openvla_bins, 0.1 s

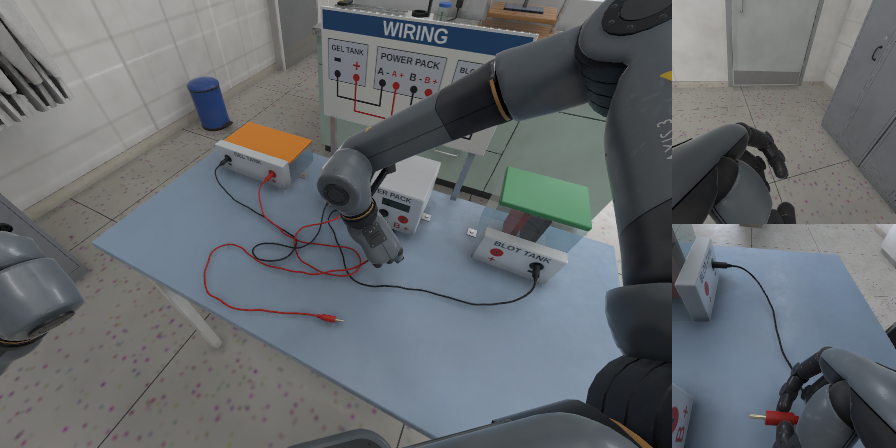R 99 50 624, 9 22 97, 52 82 -23, 1, tips 16 32 107, 25 54 109, 6 45 64, -14 43 56. L -523 176 454, -52 12 85, 54 -72 43, 13, tips 17 -26 107, 26 -67 109, 6 -44 75, -13 -40 67. Base. Head -12 49. Camera 568, 0 -66 -75

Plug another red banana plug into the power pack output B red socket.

133 128 135 127 119 123 0 128 128 128 128 128 128 128 128 128 128 128 128 128 128 128 128 128 128 34 128 128 128 128 128 128 128 128 128 128 128 128 128 128 128 128 128
